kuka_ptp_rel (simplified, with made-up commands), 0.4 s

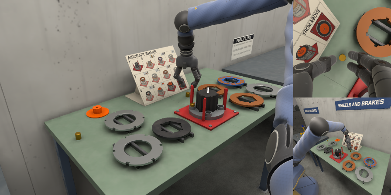R joints 9 132 -24 104 -70 22 -79, 459 -853 74, -1 -25 -97, -100 4 0, 25, tips 0 -24 177, 15 23 178, -15 23 178. Torso joints 304. Base. Camera 244 291 513, 34 -85 -41, -94 -35 -4

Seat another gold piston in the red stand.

PTP_REL {A1 -0.09, A2 -1.34, A3 -0.79, A4 0.83, A5 0.86, A6 -1.77, A7 0.92}
GRIP(25.1)
